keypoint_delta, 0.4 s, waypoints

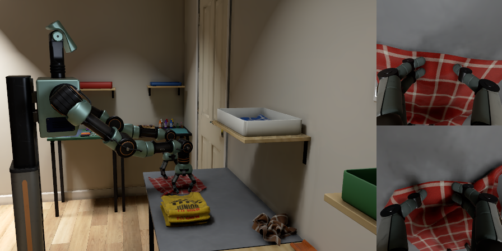R -21 635 1637, -1 100 5, -100 0 -9, 45, tips 0 -31 146, 12 30 147, -12 31 147. L -98 636 1867, 3 100 -5, 87 0 49, 50, tips 0 34 146, 12 -33 146, -12 -33 147. Base. Camera 1413, 0 18 98, 100 -1 0

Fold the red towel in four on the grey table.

R501504500t500500500i500501500m500500500 L500505500505501502497501498t500500500i500499502m500500500 B500500500
